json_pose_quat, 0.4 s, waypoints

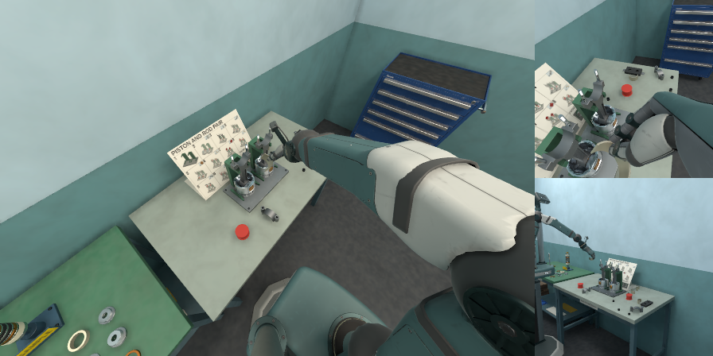R 334 482 356, -29 61 -74, 93 2 -36, 0, tips 16 39 125, 24 50 126, 7 50 126. Base. Head 40 55. Camera -6 220 841, 44 37 -82, 64 -77 0
{"arm": {"position": [0.334, 0.482, 0.356], "rotation": [0.347, -0.693, -0.624, -0.100], "gripper": 0.000, "thumb": [0.016, 0.039, 0.125], "index": [0.024, 0.050, 0.126], "middle": [0.007, 0.050, 0.126]}, "base": [0.000, 0.000, 0.000], "head": [0.699, 0.961]}

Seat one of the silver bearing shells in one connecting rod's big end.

{"arm": {"position": [0.334, 0.483, 0.356], "thumb": [0.018, 0.052, 0.120], "index": [0.022, 0.044, 0.123], "middle": [0.006, 0.046, 0.123]}, "base": [0.093, 0.000, 0.000]}
